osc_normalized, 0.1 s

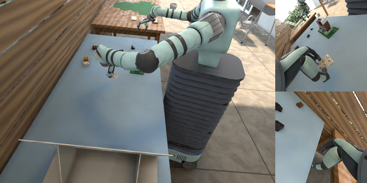R 511 -461 832, 0 0 -100, 100 3 0, 42, tips 13 12 105, 18 66 106, 4 67 105. L 493 247 819, -8 7 -99, -17 98 8, 17, tips 14 -18 92, 14 -57 91, 5 -38 53. Base. Camera 143 1051 1448, 17 -74 -65, -95 -29 9

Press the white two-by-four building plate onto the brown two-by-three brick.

[0.000, 0.000, 0.000, 0.000, 0.000, 0.000, -0.05, 0.000, 0.000, 0.000, 0.000, 0.000, 0.000, 0.000, 0.000, 0.000, -0.026, -0.074, 0.026, 0.009, -0.005, -0.105, 0.96, 0.000, 0.000, 0.000, 0.000, 0.000, 0.000, 0.000, 0.000, 0.000, 0.000, 0.000, 0.000]
